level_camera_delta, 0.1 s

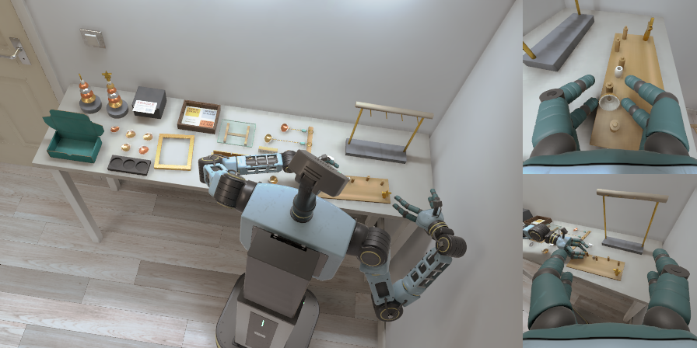R 607 1335 759, -22 34 91, 97 0 24, 112, tips 19 -66 131, 19 66 131, -19 66 131, -19 -66 131. L 397 1569 999, 88 47 8, 9 0 -100, 39, tips 19 28 131, 19 -28 131, -19 -25 130, -19 25 130. Base. Camera 1608, 5 85 53, 100 -6 0

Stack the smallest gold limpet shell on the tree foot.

R500500500i500500500m500500500 L504500501498500522501t500500500i500500500m500498500r500502500 B500500500
